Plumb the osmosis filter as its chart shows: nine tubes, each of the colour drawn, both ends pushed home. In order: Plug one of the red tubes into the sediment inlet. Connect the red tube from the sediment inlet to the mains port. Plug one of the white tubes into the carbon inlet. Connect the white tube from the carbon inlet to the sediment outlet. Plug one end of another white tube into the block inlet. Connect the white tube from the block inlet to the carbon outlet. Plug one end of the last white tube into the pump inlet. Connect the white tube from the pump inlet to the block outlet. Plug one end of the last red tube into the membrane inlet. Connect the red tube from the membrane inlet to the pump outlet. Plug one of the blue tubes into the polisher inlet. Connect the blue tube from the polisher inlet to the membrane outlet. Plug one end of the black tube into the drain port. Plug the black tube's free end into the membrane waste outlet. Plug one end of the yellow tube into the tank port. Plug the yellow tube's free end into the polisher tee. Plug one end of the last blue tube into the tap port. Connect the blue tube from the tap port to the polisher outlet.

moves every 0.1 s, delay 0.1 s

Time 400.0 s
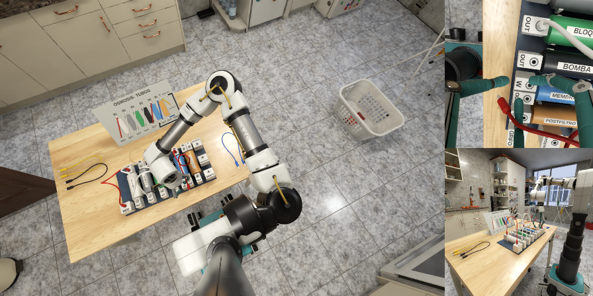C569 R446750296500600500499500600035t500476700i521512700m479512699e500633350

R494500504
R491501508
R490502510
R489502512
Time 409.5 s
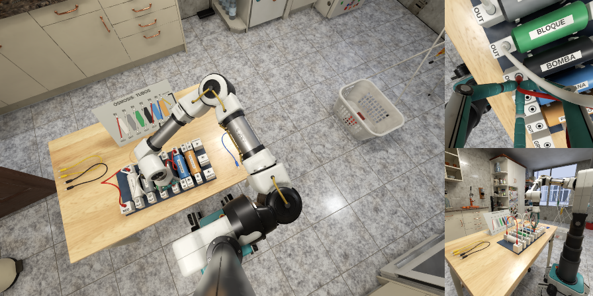C569 R435750298500600500548500588002t500491700i507504700m496505699e495633347

hold
Rt500515494i481488491m516489492
R499500499t500512495i484490493m513490494
Rt500511496i486492494m510492495
R499501499t500509497i488493495m508493496
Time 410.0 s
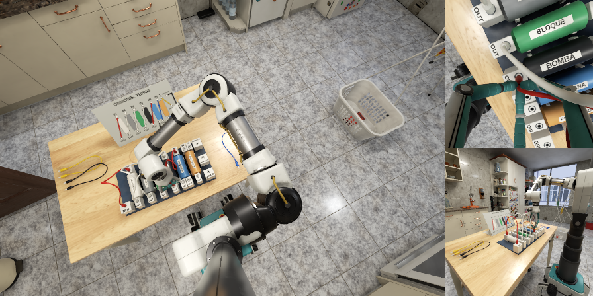C569 R435750298500600500548500588002t500491700i507504700m496504699e495634347

R500502499i489494496m507494497
R500503499t500508497i490494496m506494497
Rt500507498i491495497m506495498
Rm505495498
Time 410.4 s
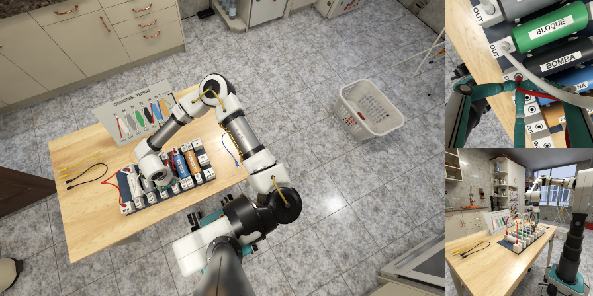C569 R435750298500600500548500588002t500491700i507504700m496504699e495634348

hold
Ri492495497
Rt500506498
Rm504496498
Rt500511496i486492494m510492495
R500503498t500519493i477487489m519487490
R500505498t500524490i470483484m527483485
R500507499t500524490
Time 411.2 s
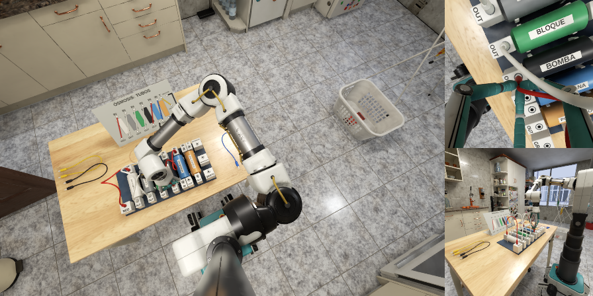C569 R435750298500600500548500588002t500491700i507504700m496504699e495634348

R500508499t500524490
R500510499e498504500
Ri470482484e496502498
R500506499
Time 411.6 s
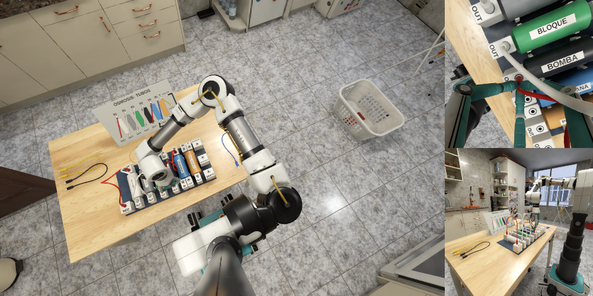C569 R435752298500600500548500588002t500492699i506504700m496504699e494635348

Rt500520492i474485487m522485488
R500505500t500515495i481489492m515489493
Rt500509497i488493495m508493496
Ri488493496m508493497
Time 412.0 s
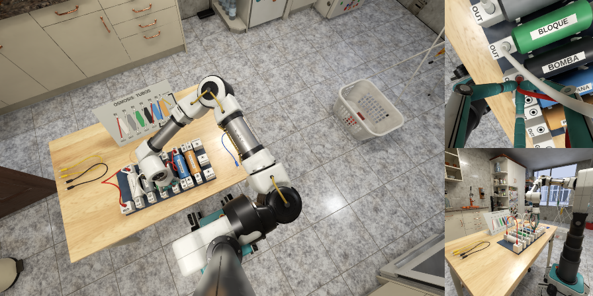C569 R435753298500600500548500588002t500491699i507504700m496504699e493635348

Rt500510497i487492495m510492496
R500504500t500511496i485491494m511491495
Rt500513496i484490494m512491495
R501510500t500514496i483490493m514490494
R501518501t500515495i481489492m515489493
R502524501
R502526501t500510497i487492495m510492496
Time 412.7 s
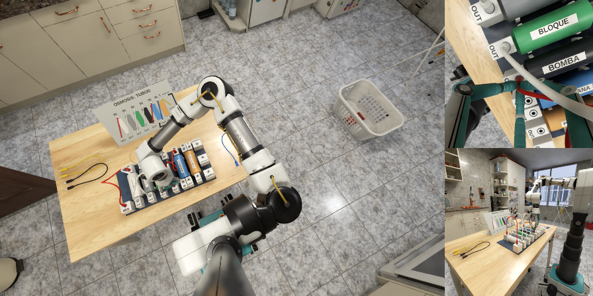C569 R434755299500600500548500588002t500492699i507504700m496505699e493636348

R501524501t500508498i488492496m508492497
R501522501
hold
R501518500m510491497
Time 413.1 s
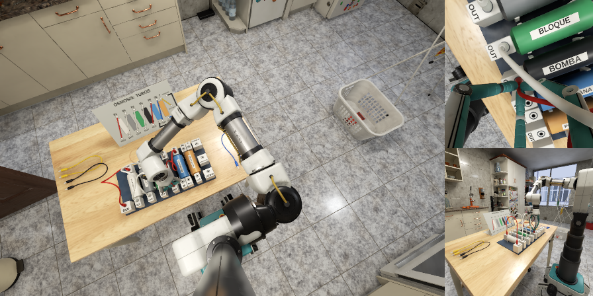C569 R434757300499600500548500588005t500490699i507506699m494507699e492638348

R501506499
R501498499
R501496499
hold
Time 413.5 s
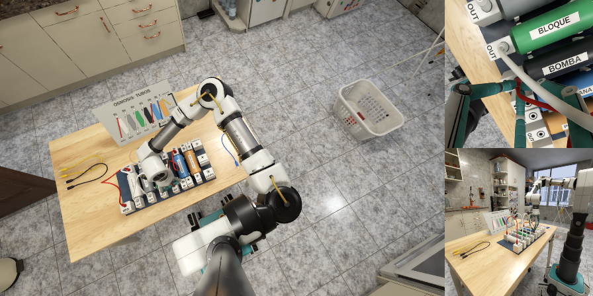C569 R434756299500600500548500588005t500489700i506505700m494506700e492637348

hold
R500499498
R500499498
hold
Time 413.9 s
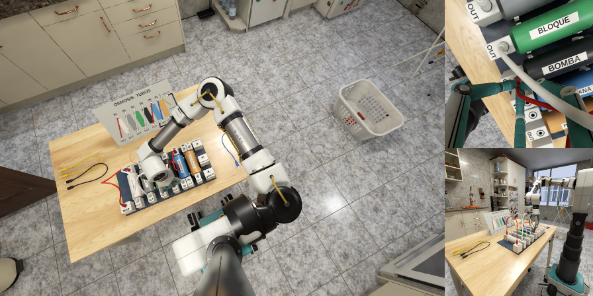C569 R435756299500600500548500588005t500489700i506505700m494506700e493637347

R500498498
R500497498
R500495498
R500494498
R500494498
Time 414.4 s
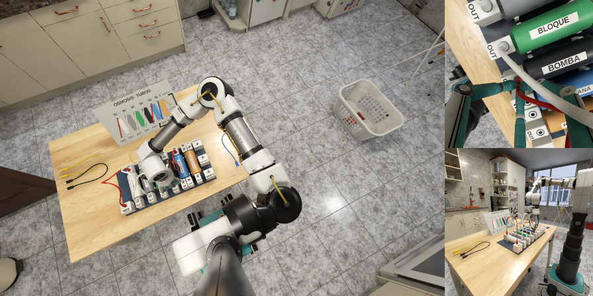C569 R435755299500600500548500588003t500490700i506504700m495505700e494637347

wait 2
R500497498
R500498498t500509497i491494496m507494496
Rt500504498i497497498m501497498
Rt500498499i504501499m494501499
Rt500496499i506503500m492502500
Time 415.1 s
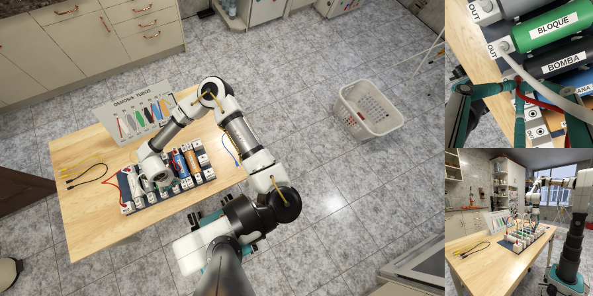C569 R435755298500600500548500588004t500490700i506505700m494505699e494636347

Ri507503499m492502500
Ri504502500m496502501
R499495500t500496500i505502500m496502500
R499487500t500491500i508504500m493505500
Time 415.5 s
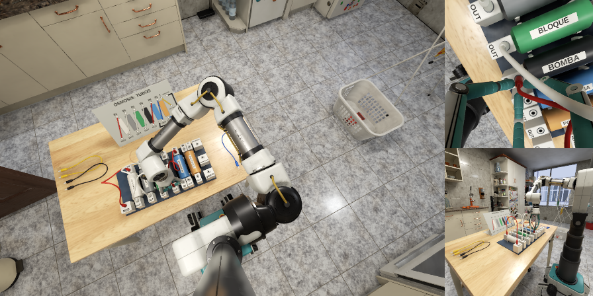C569 R435754298500600500548500588015t500486699i512507699m487507700e494636347

R499477499t500490500i509505500m492505500
R500468499
R500461499
R500455499e514472499
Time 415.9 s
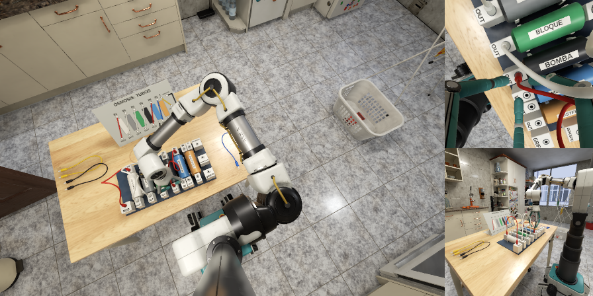C569 R435747298500600500548500588035t500476699i521512699m479512700e495633348

R500449499500501500500
R502444500
R507440503500502500500
R515440509500504499500
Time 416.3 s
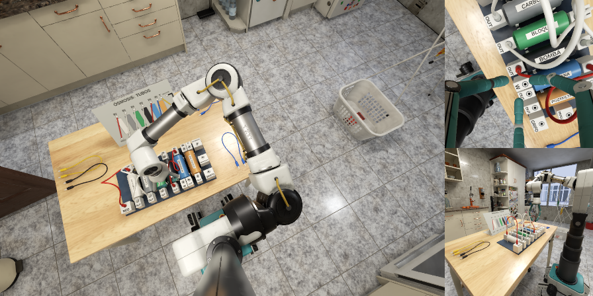C569 R436729299500600500549500587036t500475699i522512699m479512700e501622347

R528444516500507499500
R540451523500509499500e561475508
R552461530500511500500e574480509
R561471535500513500500e582488508
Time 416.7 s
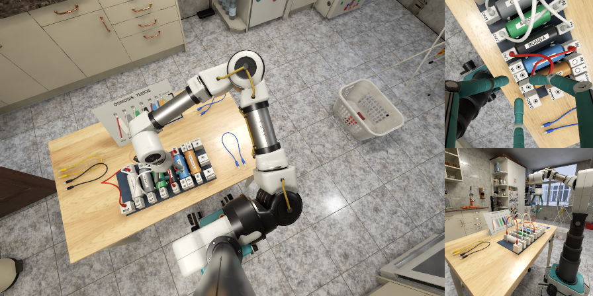C569 R446711305500600500556500583036t500475699i522512699m479512700e515612348

R566481539500514499500e588496506
R568488540500513499500
R565492538500512499500
R559495534500511499500
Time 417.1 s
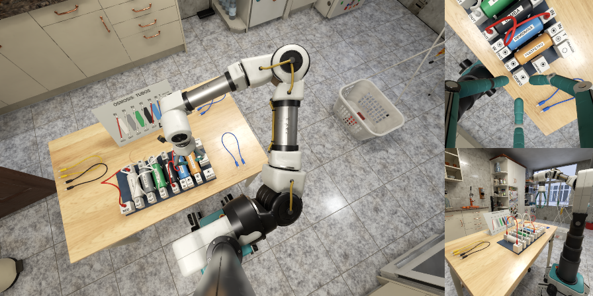C569 R467704318499600500568501574036t500475699i522512699m479512700e544610350

R548497527500509499500
R535499520501507499500e546510491
R521499512
hold
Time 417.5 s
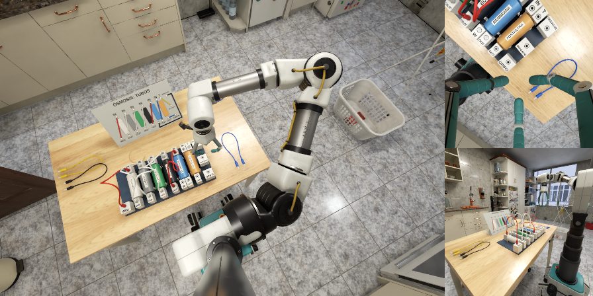C569 R482704327499600500575501566036t500475699i522512699m479512700e566615348

hold
hold
R499499499
hold
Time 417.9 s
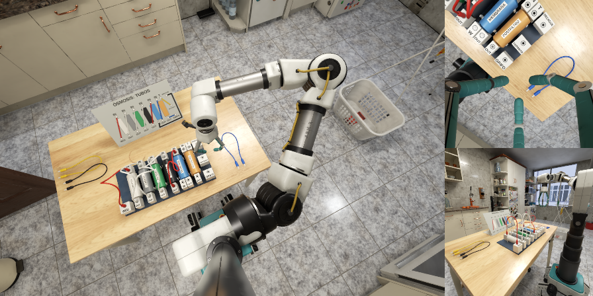C569 R484704328500600500575500566036t500475699i522512699m479512700e569615347

B499501500
B495507500
B486519500
B477532501
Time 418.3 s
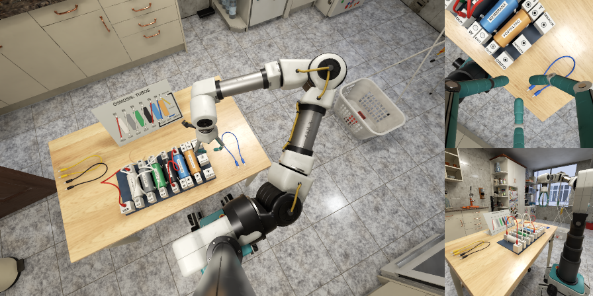C569 R483704327500600500575500566036t500475699i522512699m479512700e567614346

B470541501
B469543501
B473538501
B480526500
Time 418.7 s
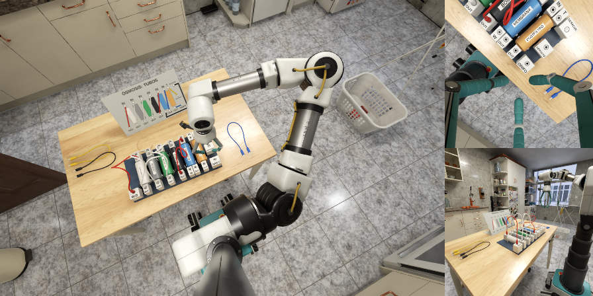C569 R482703327500600501575499566036t500475699i522512699m479512700e566613350

B490511500
hold
hold
hold
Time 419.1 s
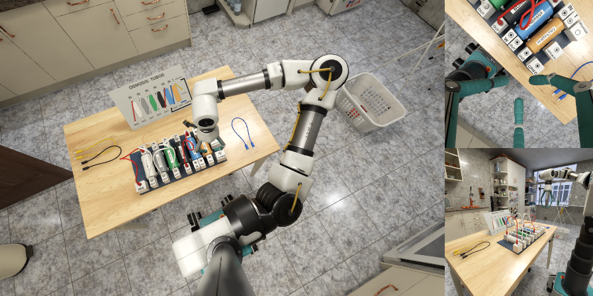C569 R486704330500600500576500566036t500475699i522512699m479512700e573615348

hold
hold
R494498496500500499500
hold
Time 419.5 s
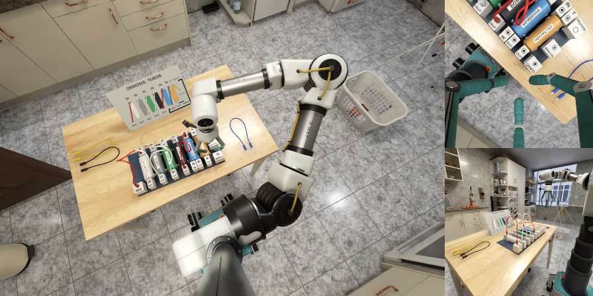C569 R484704328500600500575500566036t500475699i522512699m479512700e569615347

hold
hold
hold
R513499506500502500500 B500500500
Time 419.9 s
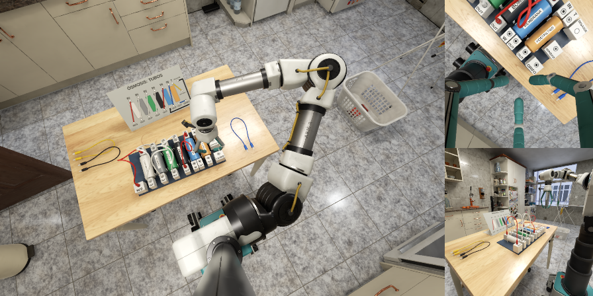C569 R484704328500600500576500566036t500475699i522512699m479512700e569615347

R527499514500505500500
R543501524500508500500
R554504530500509500500e566528476
R561509534500511500500e569533470
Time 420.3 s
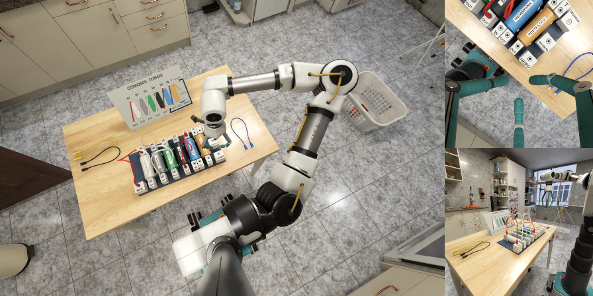C569 R494704334500600500579500561036t500475699i522512699m479512700e579618345

R563515536500512500500
R560524535501512499500
R556535533501511499500
R548546528501510499500
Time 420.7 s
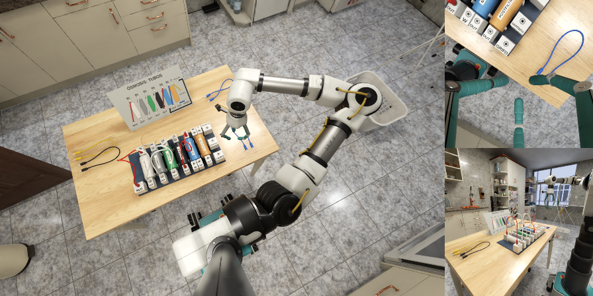C569 R514710346499600499587501550036t500475699i522512699m479512700e599630334

R542555524501509499500
R533564518501508499500
R526570514501507499500e515530488
R519573510501506499500
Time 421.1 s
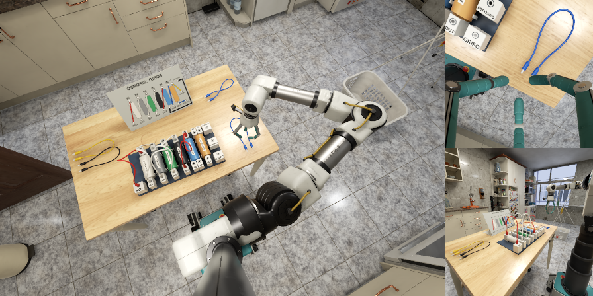C569 R527729354500600500591501541036t500475699i522512699m479512700e610643327

R514574507
R510569505501502500500
R506560502
R503546501e495513505
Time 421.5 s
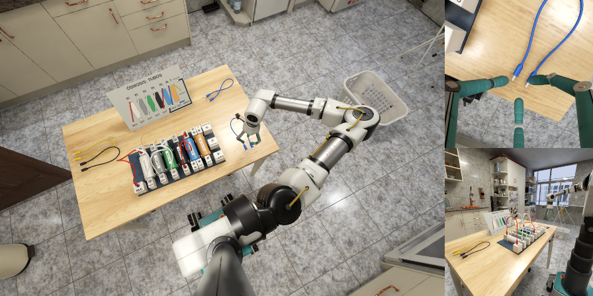C569 R532753357500600500593500537036t500475699i522512699m479512700e610649327

R501532500
R500517499500501500500
hold
hold
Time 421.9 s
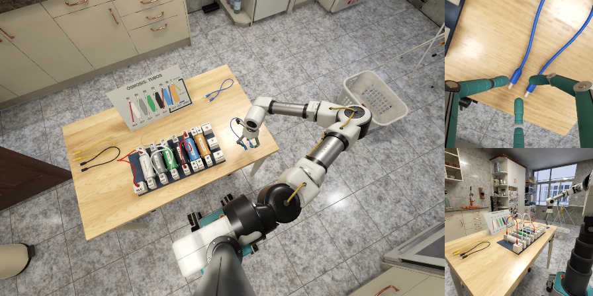C569 R533764357500600500593500536036t500475699i522512699m479512700e608653330

hold
R499507498501499500500
R499515498
R500524498501498501500
R500526498
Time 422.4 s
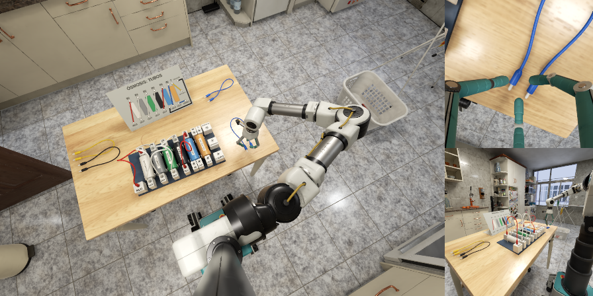C569 R533767357500600500593500536036t500475699i522512699m479512700e607653330

R500524498e496511503
R499519498500499500500e497509503
R499513499e499508501
R499508499
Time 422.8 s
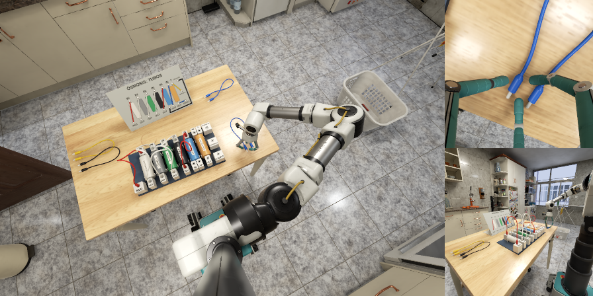C569 R533775357500600500593500538036t500475699i522512699m479512700e605656332

R499504499
hold
hold
Rt500503500i498499500m502499500
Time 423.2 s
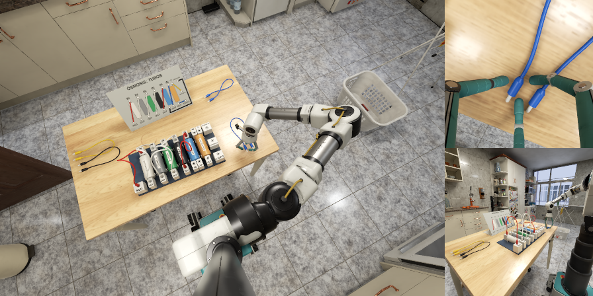C569 R533777358500600500593500538036t500475699i522512699m479512699e604658333

Rt500505500i496498500m504498500
hold
Rt500505500i496498500m504498500
Rt500505500i497498500m503498500
Ri497498500m503498500
